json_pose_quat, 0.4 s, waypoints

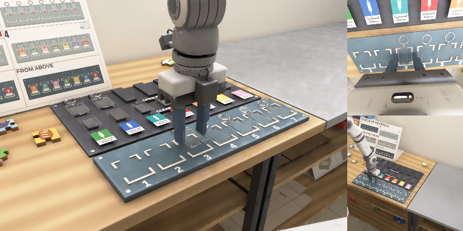R 460 42 24, 3 -2 -100, 36 -93 3, 39. Camera 0 197 317, 85 -23 -47, -24 -97 2
{"arm": {"position": [0.460, 0.042, 0.024], "rotation": [0.012, 0.983, 0.184, 0.012], "gripper": 0.039}}

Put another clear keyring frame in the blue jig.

{"arm": {"position": [0.453, 0.039, 0.021], "rotation": [0.013, 0.983, 0.184, 0.011], "gripper": 0.036}}
